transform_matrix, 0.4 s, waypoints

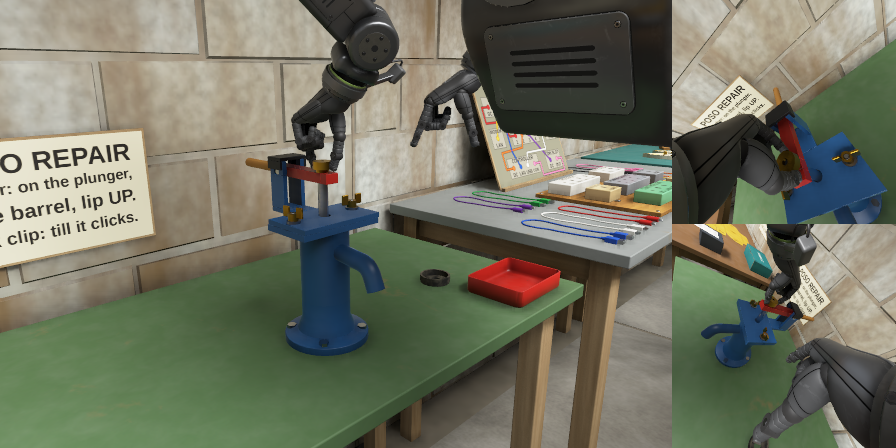R 431 -156 312, 0 0 -100, 65 76 0, 60, tips 12 -10 103, 13 88 104, 5 36 62, -8 34 55, -18 33 50. L 479 52 292, 0 1 -100, -95 -32 0, 14, tips 14 -20 104, 13 -56 105, 6 -36 58, -8 -33 53, -17 -33 47. Base. Camera -193 462 414, 81 -52 -27, -55 -84 -2
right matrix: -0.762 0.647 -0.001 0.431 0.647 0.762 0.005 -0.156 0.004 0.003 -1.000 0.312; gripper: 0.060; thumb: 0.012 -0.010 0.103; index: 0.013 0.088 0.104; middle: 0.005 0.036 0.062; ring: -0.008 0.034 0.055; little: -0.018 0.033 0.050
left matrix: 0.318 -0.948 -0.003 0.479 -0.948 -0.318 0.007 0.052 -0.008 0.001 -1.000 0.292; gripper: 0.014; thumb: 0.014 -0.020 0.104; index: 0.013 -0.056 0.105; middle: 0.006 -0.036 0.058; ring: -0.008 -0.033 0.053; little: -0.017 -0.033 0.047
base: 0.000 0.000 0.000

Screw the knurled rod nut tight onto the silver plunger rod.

right matrix: -0.762 0.647 -0.001 0.431 0.647 0.762 0.004 -0.154 0.003 0.003 -1.000 0.312; thumb: 0.012 -0.011 0.104; index: 0.013 0.089 0.104; middle: 0.006 0.037 0.063; little: -0.018 0.033 0.049
left matrix: -0.614 -0.789 0.000 0.478 -0.789 0.614 0.005 0.055 -0.004 0.003 -1.000 0.291; gripper: 0.000; thumb: 0.013 -0.036 0.100; index: 0.015 -0.041 0.100; middle: 0.006 -0.037 0.054; ring: -0.008 -0.033 0.050; little: -0.017 -0.033 0.045
